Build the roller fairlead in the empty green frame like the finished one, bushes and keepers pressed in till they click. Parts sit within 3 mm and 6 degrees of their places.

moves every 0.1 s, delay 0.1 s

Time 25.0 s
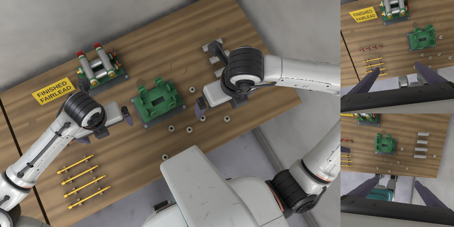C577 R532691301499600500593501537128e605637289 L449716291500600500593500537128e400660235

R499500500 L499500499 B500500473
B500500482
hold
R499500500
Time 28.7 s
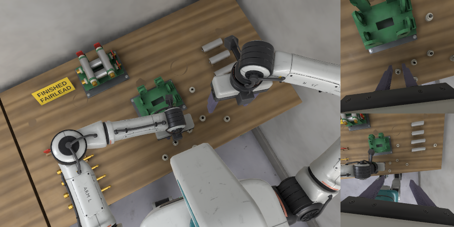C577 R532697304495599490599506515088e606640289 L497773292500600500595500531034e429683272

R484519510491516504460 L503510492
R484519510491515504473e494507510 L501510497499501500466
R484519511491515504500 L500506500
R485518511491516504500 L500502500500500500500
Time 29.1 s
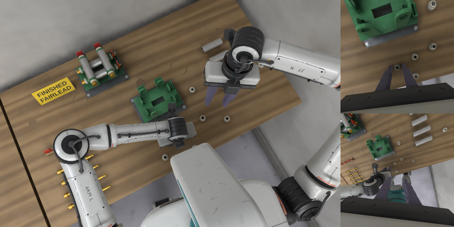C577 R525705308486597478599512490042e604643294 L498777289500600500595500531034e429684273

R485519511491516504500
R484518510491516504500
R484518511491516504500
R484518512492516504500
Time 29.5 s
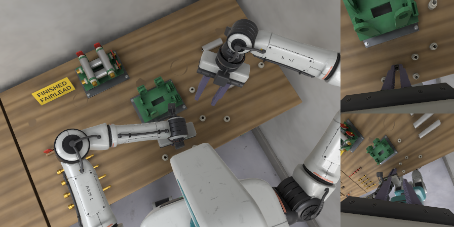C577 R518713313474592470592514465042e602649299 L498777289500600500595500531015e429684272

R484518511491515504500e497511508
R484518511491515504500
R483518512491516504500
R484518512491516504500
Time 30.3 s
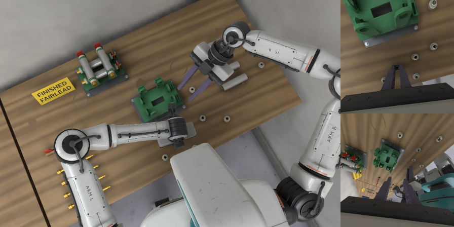C577 R504729323448578464563507423042e600662307 L498777289500600500595500531015e429684272

R485515511493514503500e498510505
R485512508494512503500e496506504
R485507502496507502500e494505504
R486503497498503501500e493502503
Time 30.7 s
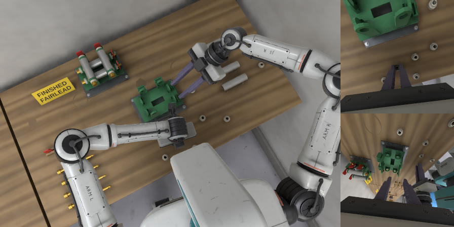C577 R497736327438571467547501412042e598665309 L498777289500600500595500531015e429684272

R491500497
R498500499500501500500
R501500500
hold
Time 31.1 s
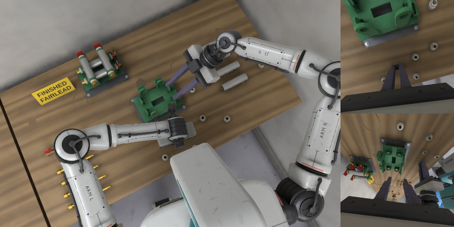C577 R494736327437571468546500411042e597665309 L498777289500600500595500531015e429684273

L500499500
L500492500
L499484502501500499500
L497475508502500495500
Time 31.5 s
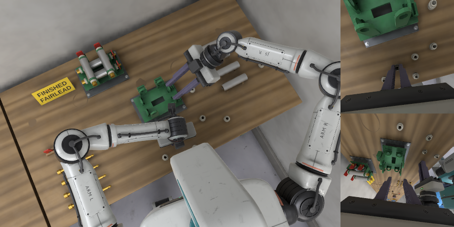C577 R494736327437571468546500411042e597665309 L498775289500600500595500531015e428683272

L494468515504500491500
L492468522507500487500
L491470527508500484500
L491471528508500483500e464501472
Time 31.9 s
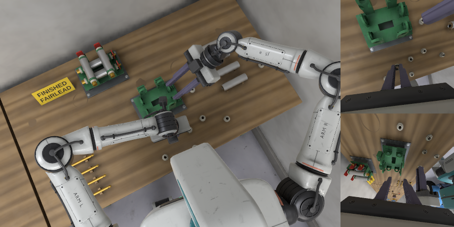C577 R495736327437571468546500411042e597665309 L495762297516598508594483530015e414680263

L491471528509500483500
L491470528509500484500
L490470527509500484500
L490470528509500483500
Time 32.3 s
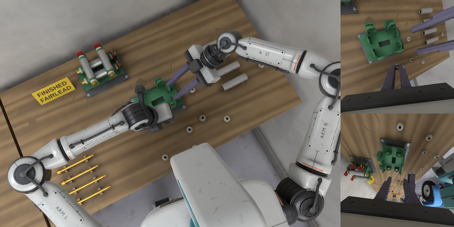C577 R495736327437571468546500411042e597665309 L491749309540590520586456526015e402683252

L490470527508499483500
L492474524507499485500
L495480521507500488500
L500491515505500493500
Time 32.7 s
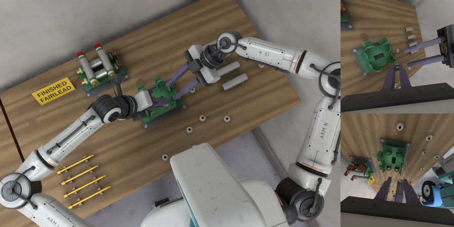C577 R494736327437571468546500411042e597665309 L487737320559575530573434520015e396689245

L505501510502500497500
L505504505
hold
hold
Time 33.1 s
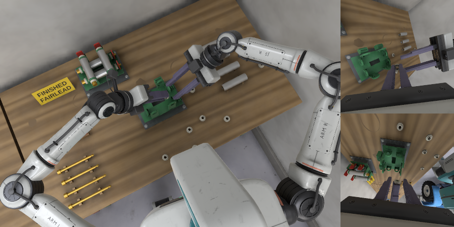C577 R495736327437571468546500411042e597665309 L489736324563571532570430518015e397691246

hold
R496505498
R492509495
R490511494500499501500
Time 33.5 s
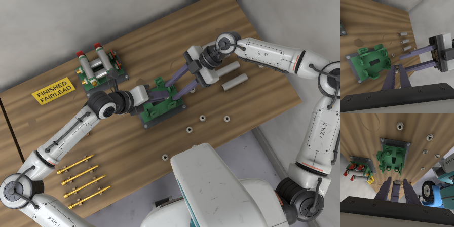C577 R493738326437571468546500411042e596666310 L489736324563571532570431518015e397691246

R491510495
R495506497
hold
hold
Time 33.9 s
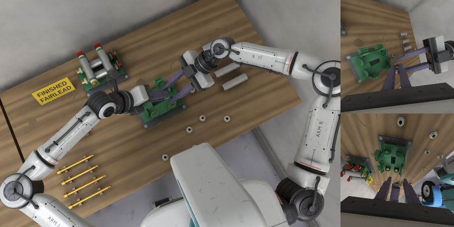C577 R490740324437570467546500411042e594668311 L489736324563571532570431518015e397691246

R500500500500500500460
R500500500500500500460
R500500500500500500460
hold
R500500500500500500470
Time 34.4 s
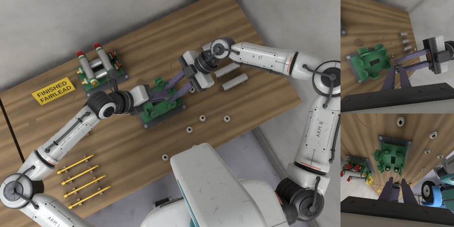C577 R490740324437570467546500411023e594668311 L489736324563571532570431518015e397691246

hold
hold
hold
L500500500500500499518
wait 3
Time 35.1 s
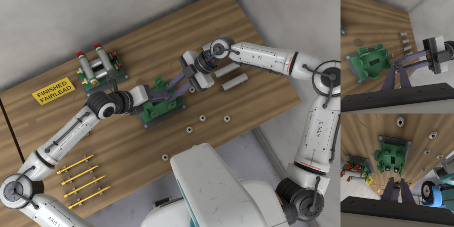C577 R490740324437570467546500411023e594668311 L489736324563571532569430518023e397691246

R500500500
hold
L497497498
Re501500500 L493492496e496493494
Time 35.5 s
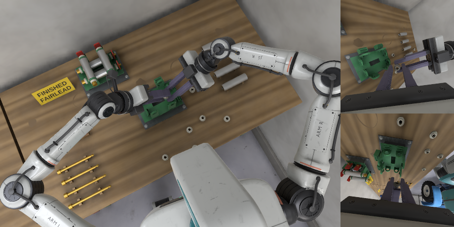C577 R490740324437570467546500411023e594668311 L488736324563571532569430518033e396691245

R502503501500500499500 L491491491500501502500
R507507504501500499500 L491496485500504505500
R510511505502500496500 L494505479499507508500
R510511506504500492500e495494499 L499514474498510512500
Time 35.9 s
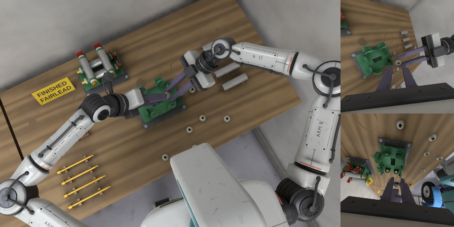C577 R493743325439572468546500411023e595668311 L485735317560575529575435514033e394688242

R510509507507500487500e491490499 L503522471498511514500
R510509507508501484500e487487498 L504524470498512514500
R511509507509501483500e483485498 L503523470498512514500
R512510507509500483500e482487498 L502523470498512515500
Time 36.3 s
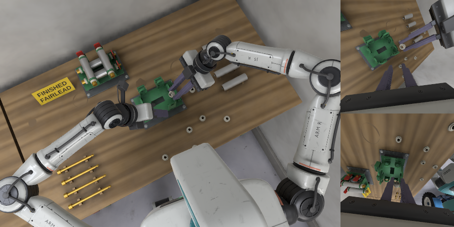C577 R497747328456587477546500411023e589663311 L486744305547587517588452501033e397685245

R511510507509500483500e481492500 L503522470498512515500
R511511507509500483500e479493500 L503523470497512514500
R511511508509500483500e478495500 L502522471497512514500
R512511508509501483500e476495499 L502522471498512515500
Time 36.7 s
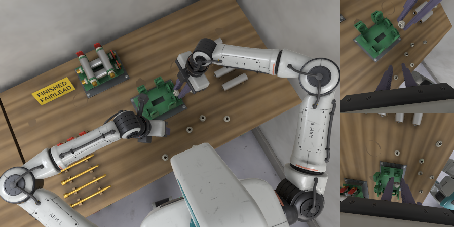C577 R502752332480597490546500411023e581660311 L487754292529596507595473486033e402683251

R511512507508501485500e478499500 L503522470498512515500
R508514505507500488500e480502501 L502521471498512514500
R504519502504500491500 L502521473498511513500
R499526500502500495500 L502522476498510512500
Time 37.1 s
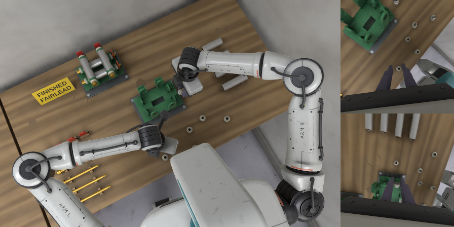C577 R506758334499600499545500411023e571661311 L488764279508600502595493469033e411681260

R496525498e493517506 L501521483498507508500
R494516497e498515505 L501519492499503504500
R495506497e500509503 L500514496
R497502498
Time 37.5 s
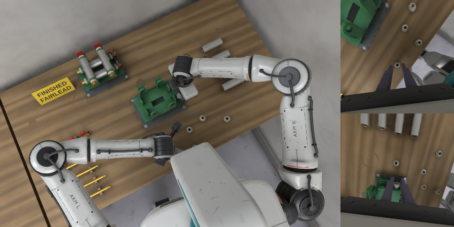C577 R504766333500600500545500411023e569667313 L488772274500600500593500463033e416684265

L500501500500501500500
hold
L500500501500500500500
hold
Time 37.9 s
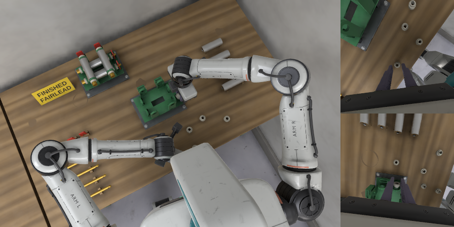C577 R504766333500600500545500411023e569667313 L488772274500600500593500462033e416684265

L500501500
R498501499 L501505500
R495501498 L501511500
R493501497 L500513500
R493501496 L500511500500499500468
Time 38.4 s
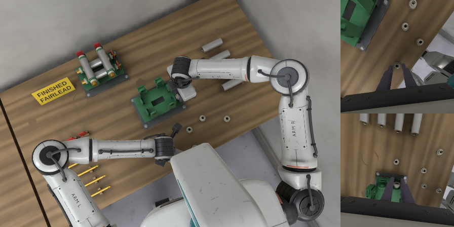C577 R502766332500600500545500411023e567667313 L488775274500600500593500462033e417686266

R492500495500500501500 L500506500
R490500495500500502500
R487500493499500503500
R484500491498500504500
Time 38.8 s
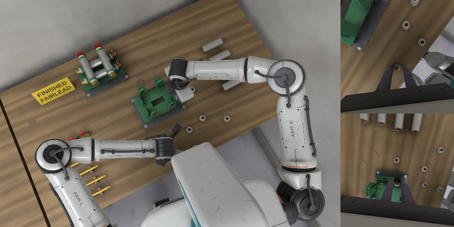C577 R501767331501600501545500411023e566667313 L489778274500600500593500463033e417687266

R483500491
hold
R488500494499499504500
R493500496499499503500
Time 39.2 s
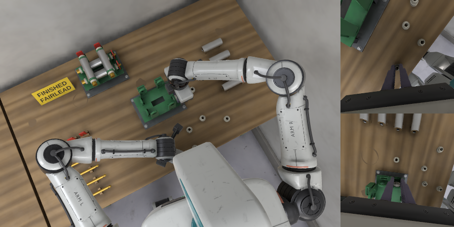C577 R501767331501600501544500410023e565667313 L489778274500600500593500463015e417687266

R497500498499499502500
R501500500
R502500501500500501500
R501500500500500500500
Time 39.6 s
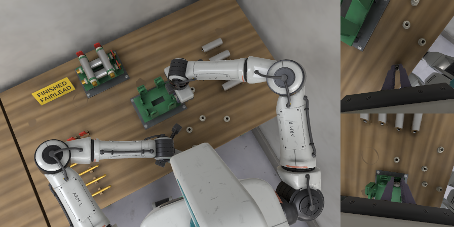C577 R501767331500600500545500411023e567667313 L488778274500600500593500463015e417687266

hold
hold
hold
R502500501500500500513 L500492501
L500483502501500499500e495488496
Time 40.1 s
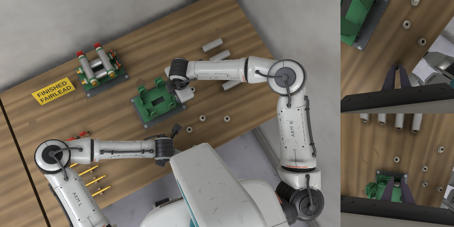C577 R501767331500600500545500411023e567667313 L488777274500600500593500463015e417687266

L498474508503500495500e484484487
L496469516504500491500e474486478
L494469522506500487500e468492470
R500499499500500500506 L493471526508501484500
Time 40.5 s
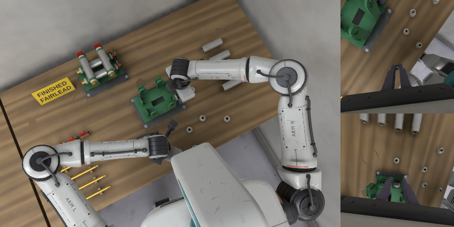C577 R502767332500600500545500411036e567668313 L487766279510599505593493463015e407681257

R501491500 L492471528508500483500
R502482501 L492471528508500483500
R501471499498499503500e512485496 L492471529509500483500
R499464495496499507500 L492471528509500483500
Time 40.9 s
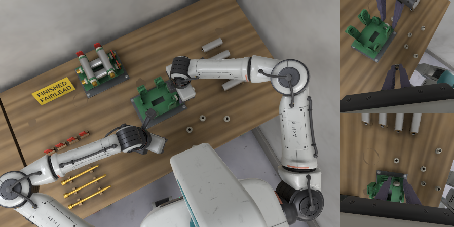C577 R502761332499600500545500411042e570664312 L484753291535592517588474460015e394684241

R494466490494500512500 L492470528509500483500
R491474486492500515500 L492470528509500484500
R489481485491500517500 L493474525507500486500
R488486484490500517500 L495481521506500488500
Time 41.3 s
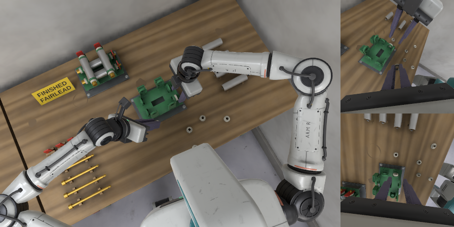C577 R499748327480598491545501411042e584663312 L480740303556578528580459456015e389688231

R488488484490500517500 L501492515504499492500
R488488484491500517500 L505501509
R489487484491500518500 L505504504501500499500
R489487484491500518500
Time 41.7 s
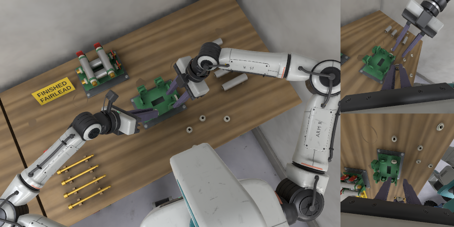C577 R494742320456587478545501411042e596671312 L481737309563571531576453455015e389691231

R489488486491500515500
R489489487493500513500 L500500500
R488493489495500509500e504507500
R488496491e497500501
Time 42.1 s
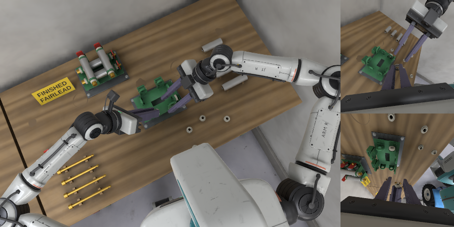C577 R489737314438572469545500411042e601678311 L481737309563571532575453454015e389691231

R491498495499500501500 Le499497500
hold
R500500500
L500500500
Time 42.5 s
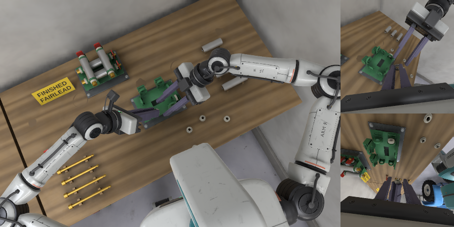C577 R486736312437571468545500411042e600677312 L481737309563571532575453454015e389690231

R499501499
R496505497
R493509495
R491511494501500500500
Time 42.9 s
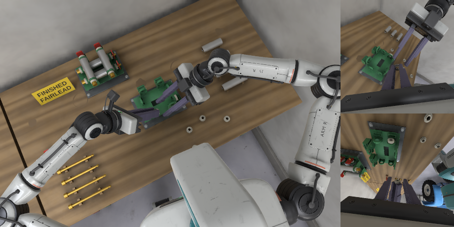C577 R485738311437571468545500411042e598678312 L481737309563571532575453454015e389690231

R492511494
R495507496
hold
hold
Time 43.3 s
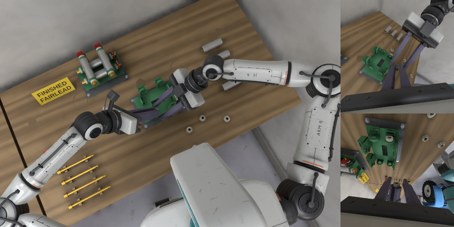C577 R482741309437571469545500411042e596679313 L481737309563571532575453454015e389690231

R500500501500500500460
R500500501500500500460
R500500500500500500460
hold
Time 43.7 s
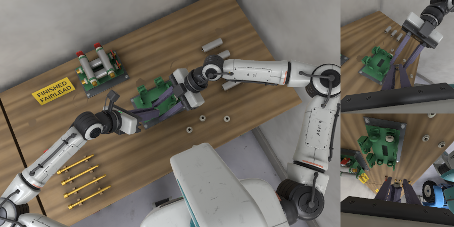C577 R482741310437571469545500411041e596679313 L481737309563571532575453454015e389690231

R500499500500500500460
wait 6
L500501500500500500518
R500500500
hold
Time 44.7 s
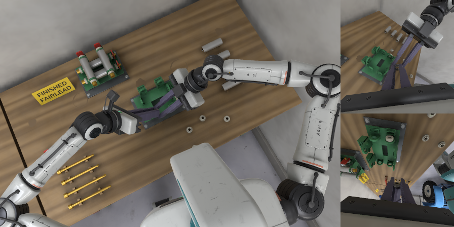C577 R482741310437571469545500411023e596679313 L481737309564570532575453454015e389690231

hold
hold
hold
L498496499500500500510
L493491497
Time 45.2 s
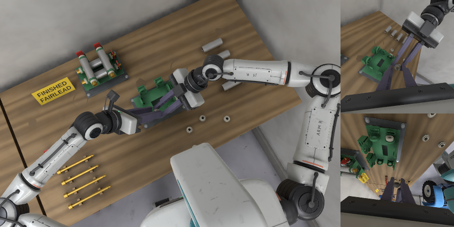C577 R482741310437571469545500411023e596679313 L481737309563571532575453454042e389690231

R502503501 L490489496501501501500
R507507505501500499500 L490490497503504502500
R510510511502500496500 L494493502506507503500
R511509517504500491500 L499499507509510505500
